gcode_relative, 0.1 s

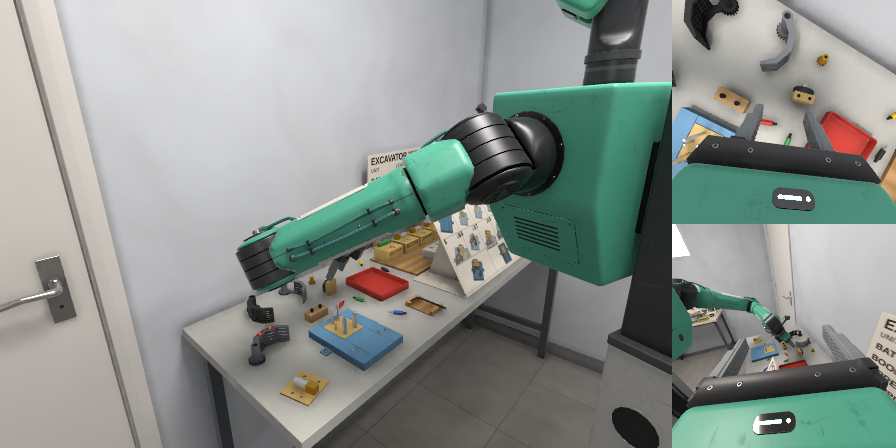R 582 -147 435, -7 100 -7, 100 7 5, 110. L 550 299 99, 35 28 -89, 62 -79 0, 60. Base. Camera -344 689 546, 87 -39 -30, -42 -91 -5

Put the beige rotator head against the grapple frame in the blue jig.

T2 G91 G1 X11.9 Y-1.9 Z-4.6 A0.0 B-0.2 C-1.8 S59.8
